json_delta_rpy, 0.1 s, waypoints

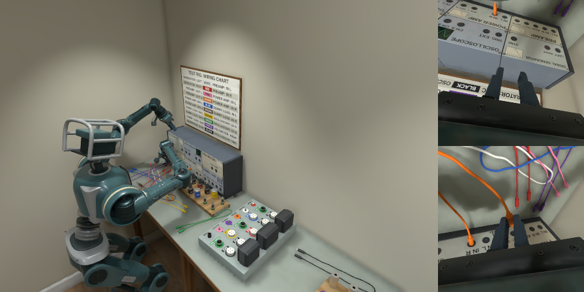R 481 174 912, 24 43 -87, -40 86 31, 11. L 552 197 1134, 50 -1 -87, -1 100 -2, 28. Base. Camera -209 -1213 1779, 56 70 -44, 77 -63 -2

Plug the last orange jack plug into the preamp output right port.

{"right": {"position": {"x": 19.7, "y": 8.0, "z": -0.4}, "rotation": {"roll": 2.7, "pitch": 1.1, "yaw": -12.0}, "grip": 0.00}, "left": {"position": {"x": 0.1, "y": 0.2, "z": 0.3}, "rotation": {"roll": -0.1, "pitch": 0.2, "yaw": 0.0}}, "base": {"forward": -0.2, "left": 0.0, "turn_left": 0.0}}
